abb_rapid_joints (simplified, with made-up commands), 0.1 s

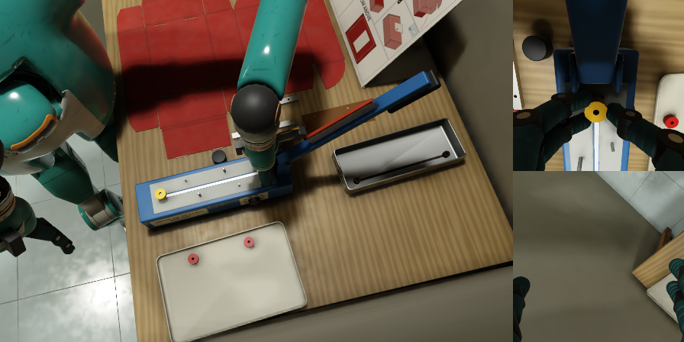R joints 121 41 -83 110 101 -107 -18, 391 -91 285, 20 -43 -88, -27 84 -48, 126, tips 0 -75 146, 12 74 147, -12 74 147. L joints 62 80 -55 116 -95 83 26, 406 315 96, 1 0 -100, 91 -41 1, 11, tips 0 15 146, 12 -14 147, -12 -14 146. Torso joints 473. Base. Camera 643 172 829, -30 17 -94, 58 81 -5
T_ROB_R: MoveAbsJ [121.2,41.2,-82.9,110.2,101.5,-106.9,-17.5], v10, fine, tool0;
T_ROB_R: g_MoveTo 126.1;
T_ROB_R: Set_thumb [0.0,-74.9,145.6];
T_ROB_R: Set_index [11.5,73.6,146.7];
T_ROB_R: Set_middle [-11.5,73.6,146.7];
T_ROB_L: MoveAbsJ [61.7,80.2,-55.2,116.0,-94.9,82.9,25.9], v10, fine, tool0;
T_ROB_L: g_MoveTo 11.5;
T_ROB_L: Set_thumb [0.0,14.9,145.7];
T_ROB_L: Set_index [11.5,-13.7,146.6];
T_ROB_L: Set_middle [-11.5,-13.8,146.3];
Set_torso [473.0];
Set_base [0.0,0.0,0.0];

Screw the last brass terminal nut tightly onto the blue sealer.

T_ROB_R: MoveAbsJ [121.2,41.2,-82.9,110.3,101.5,-106.9,-17.5], v10, fine, tool0;
T_ROB_L: MoveAbsJ [62.0,80.0,-55.5,115.9,-94.6,83.3,5.5], v20, fine, tool0;
T_ROB_L: g_MoveTo 0.0;
T_ROB_L: Set_thumb [0.0,10.9,143.7];
T_ROB_L: Set_index [11.5,-10.7,145.6];
T_ROB_L: Set_middle [-11.5,-10.8,145.3];
Set_base [-0.1,0.0,0.0];
